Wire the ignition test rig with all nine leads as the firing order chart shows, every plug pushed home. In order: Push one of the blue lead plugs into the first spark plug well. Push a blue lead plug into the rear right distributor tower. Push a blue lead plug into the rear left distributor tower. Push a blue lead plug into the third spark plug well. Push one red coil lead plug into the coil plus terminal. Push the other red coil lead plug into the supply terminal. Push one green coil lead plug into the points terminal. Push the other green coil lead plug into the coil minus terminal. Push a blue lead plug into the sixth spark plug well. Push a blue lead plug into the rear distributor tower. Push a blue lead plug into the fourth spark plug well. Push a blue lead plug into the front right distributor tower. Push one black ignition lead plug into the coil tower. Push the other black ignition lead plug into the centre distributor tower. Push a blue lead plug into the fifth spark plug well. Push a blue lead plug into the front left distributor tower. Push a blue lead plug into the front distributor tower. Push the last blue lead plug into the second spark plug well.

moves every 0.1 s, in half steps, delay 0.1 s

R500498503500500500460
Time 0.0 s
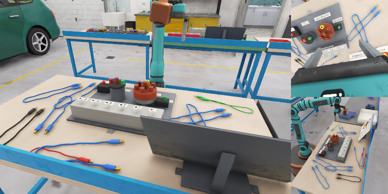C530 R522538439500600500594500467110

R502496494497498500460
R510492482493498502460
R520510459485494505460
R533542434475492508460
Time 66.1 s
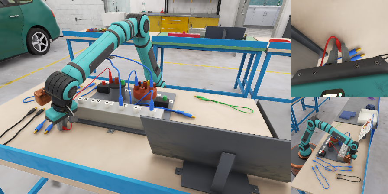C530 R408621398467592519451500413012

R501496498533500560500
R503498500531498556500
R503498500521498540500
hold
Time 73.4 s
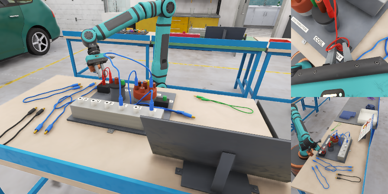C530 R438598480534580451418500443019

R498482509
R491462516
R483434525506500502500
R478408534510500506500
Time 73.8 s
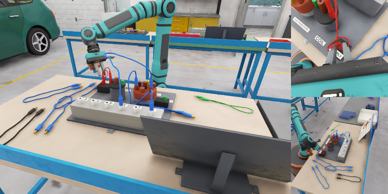C530 R436592482534581451418500443019

R477386536519500514500
R480372533527500521500
R483366525539500528500
R487368521548500533500
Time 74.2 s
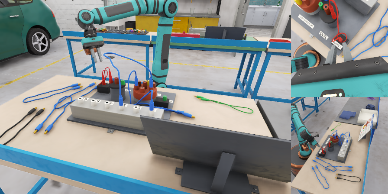C530 R432574487526589462418500443019

R493380515549500535500
R497396510548500533500
R499420504537500527500
R500444503530500520500
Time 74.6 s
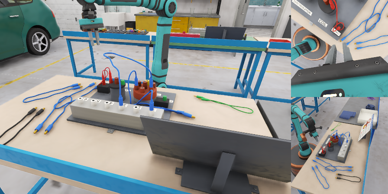C530 R431552490505600493418500443019

R502470501516500512500
R502486501
hold
hold
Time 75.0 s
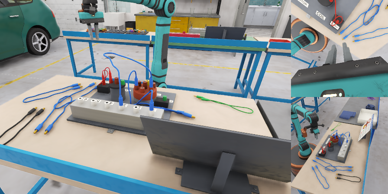C530 R431548490500600500417500444019

hold
hold
hold
R502500501
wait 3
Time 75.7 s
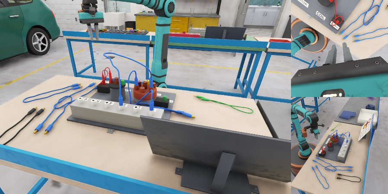C530 R431549490500600500418500443019

B500501500
B499509500
B498524500
R507498501 B497541500
B497552500
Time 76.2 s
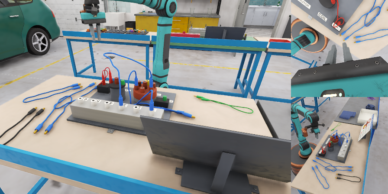C530 R438549488500600500418500443019

B497556500
B497552500
R499498502 B497542500
B498526500
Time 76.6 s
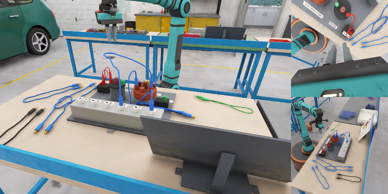C530 R459549482500600500418500443019

hold
hold
hold
hold
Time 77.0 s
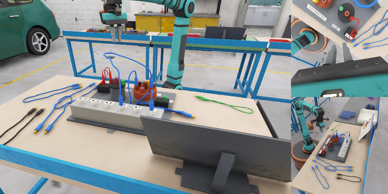C530 R461549481500600500417500444019

hold
hold
hold
R516490500503498503497
R537486497506496505500
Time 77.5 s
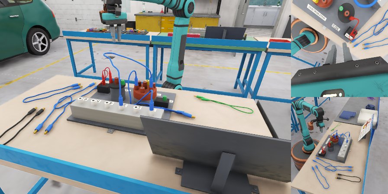C530 R461549481500600500418500443019

R573500492512492510500
R603526488518488513500
R625550486521486515500
R631564486521484518500
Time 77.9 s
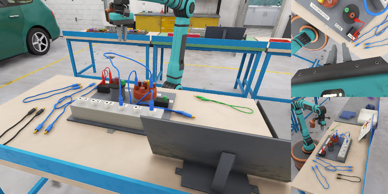C530 R474550479494599508421500439016

R631568486521484518500
R629570485520484517500
R626568485520486517500
R626570485518486518500
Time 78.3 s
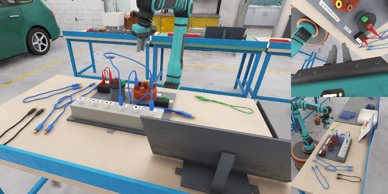C530 R497563476481596520427500432016

R625570484518486518500
R626570485518484518500
R626570485518484518500
R629570485518484518500
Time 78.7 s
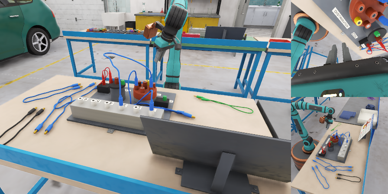C530 R519575473467590529433499425016

R631572483517486520500
R633574483517486520500
R636576483517486523500
R636576483517484523500
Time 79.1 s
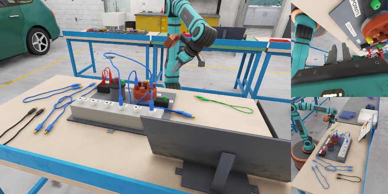C530 R542588470452581534441499419016

R635578484517484523500
R628578483514486520500
R612574486513488519500
R583564490510492513500
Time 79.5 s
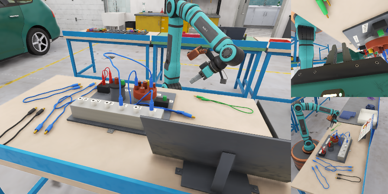C530 R565602467437569536449499414016

R552550495506494508500
R524528500
hold
hold
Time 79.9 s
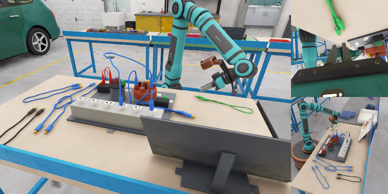C530 R574610465432564536453499412016

hold
hold
hold
R496498502
hold
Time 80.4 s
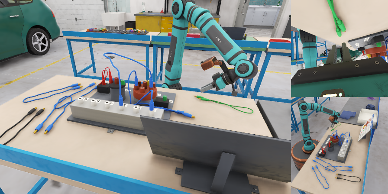C530 R575610465433564536452500412016

hold
hold
R499512502
R497528503
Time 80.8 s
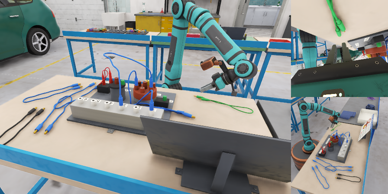C530 R574610465433564536452500412016

R497538503
R497536503
R499532502
R499530502
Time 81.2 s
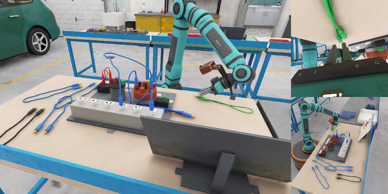C530 R574617465433564536452500412016

hold
R500508503
R499506502501500498484
hold
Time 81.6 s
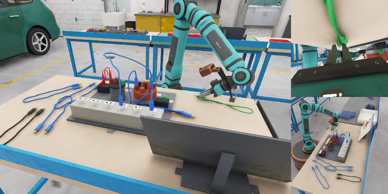C530 R574619465432564536452499412017

hold
hold
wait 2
R496484505500498497500
R489462509500492494500
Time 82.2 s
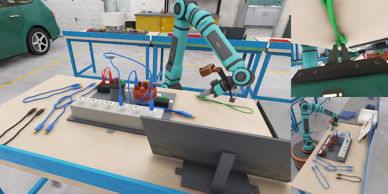C530 R574619465432564537452500412012

R472436523495476488500
R453422536491458479500
R438426547491446474500
R431438549492440472500
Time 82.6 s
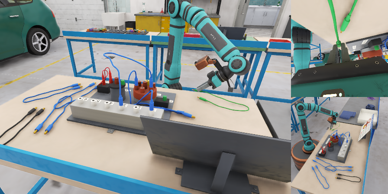C530 R567607470434572520472501404012

R429452549495436469500
R427458551496432468500
R426460555500430466500
R426460555503430466500
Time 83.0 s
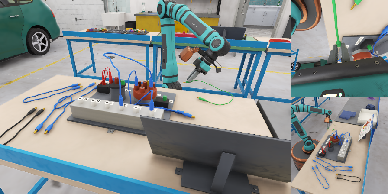C530 R554600479447585494512501401012

R432464552508436470500
R438466547509442474500
R446470541511446478500
R452472535511448481500
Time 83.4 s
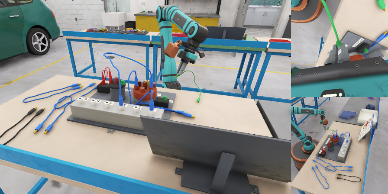C530 R543594488468593483548501412011

R455474530511450481500
R455476525516450482500
R456476517518446482500
R457478508523440483500
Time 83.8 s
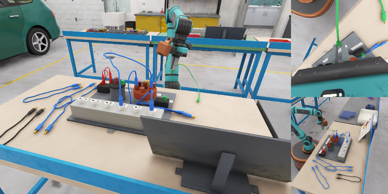C530 R536590492483597483570500429011

R460478497527436484500
R463480484530432486500
R469482471532430488500
R476486458533430489500
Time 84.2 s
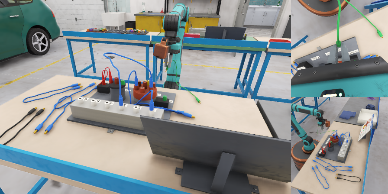C530 R529587491497600495592501462011

R480492446535430493500
R486494433535432499500
R491496421536432502500
R495496414533432505500
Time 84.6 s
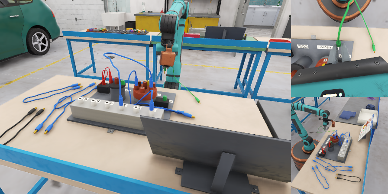C530 R525585481499599516600501504011

R498498411533430507500
R498498411532430512500
R498498411531430516500
R495500411528432519500
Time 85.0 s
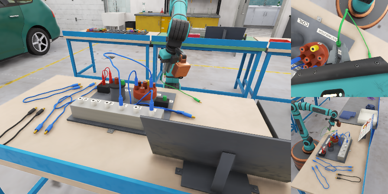C530 R524585465483593533589500546011

R495504411526432522500
R493512413523432525500
R495524414520432525500
R496534428514444523500
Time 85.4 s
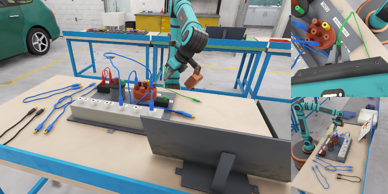C530 R523587449456583534562500578011

R496546452508462515500
R497542479503482508500
R497526495
hold
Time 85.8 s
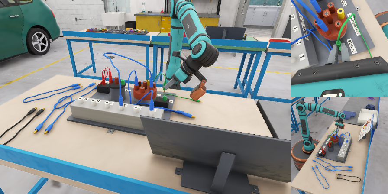C530 R523595440442576528543500590011

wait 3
R500498503
hold
hold
R500502503
R500508503
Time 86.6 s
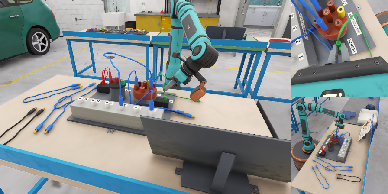C530 R523595441442577528543500590011

R500514503
R500516503
R499518502
R499518502
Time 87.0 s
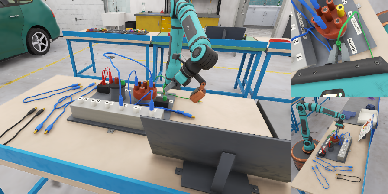C530 R523597441442577528543500590011

R499514502
hold
hold
R499500502
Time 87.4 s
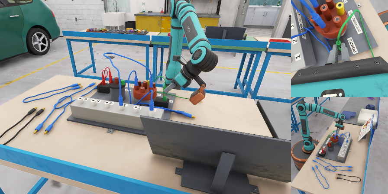C530 R523598441441576528543501590011

R499492502501498496500
R500490503505498494500
R503490503512500495500
R506494502517500496500
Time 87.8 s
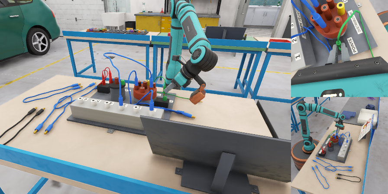C530 R523598441443577529542498591011

R506498500517500496500
R504498501513500498500
hold
hold
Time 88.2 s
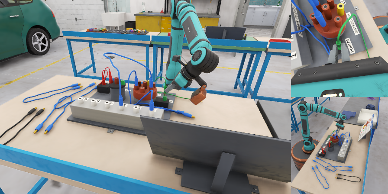C530 R524597440444575535542489590011

hold
R500500503498490499500
R500504503498480499500
R499508504498480499500
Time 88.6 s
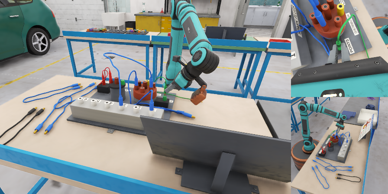C530 R524598440444575535540488591011

R497510503498488499500
R499514502
R499516502
R500512503
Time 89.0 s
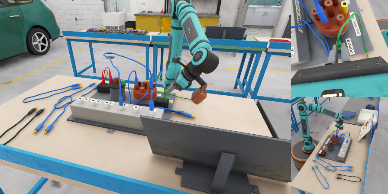C530 R524600441442576530533488594011

hold
R500502503
hold
hold
R500500503501500498510
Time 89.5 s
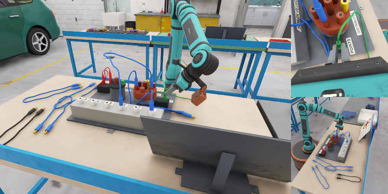C530 R524601441441575530533489594011

R500500503500500497508
hold
hold
R496496502493500502500
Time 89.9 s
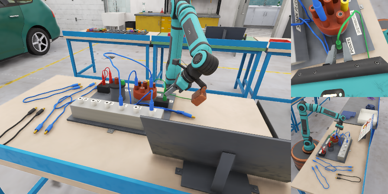C530 R524601441442576530533488594019

R493492502482498506500
R492492503476498506500
R493492505
R496496502493500502500
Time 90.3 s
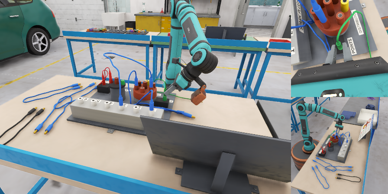C530 R523601441440577523532497595019

hold
hold
hold
R500498503500500500481
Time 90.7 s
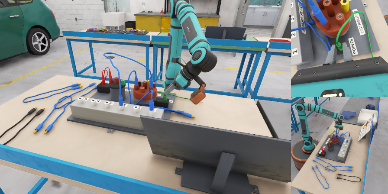C530 R522601441439577521532500595019

hold
hold
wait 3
R500508503498500499500
R499516504498500496500
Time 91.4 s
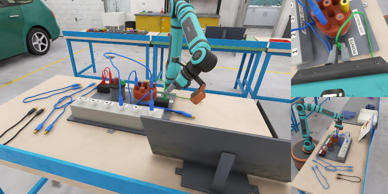C530 R522601441439577521532500595011

R497528503
R497534503498500493500
R497532503
R497530503
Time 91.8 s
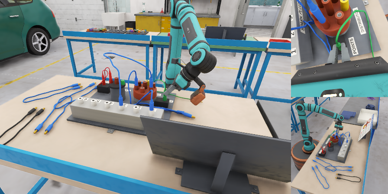C530 R522602441439577520532501595011

R499520502501500496500
R500506503501500498500
R500500503
R500498503500500500500
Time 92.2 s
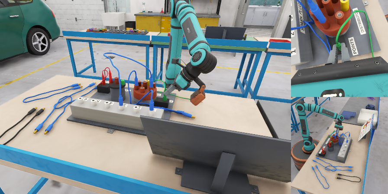C530 R522602441439576521532500595011

R500496503
hold
hold
R500496503500500500510
R500496503500500500508
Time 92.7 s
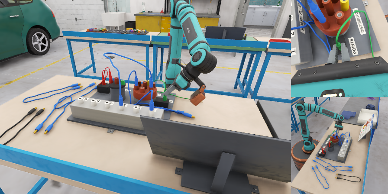C530 R522602441439577521532500595012

hold
hold
R506490500
R518474494
R538448490498500499500
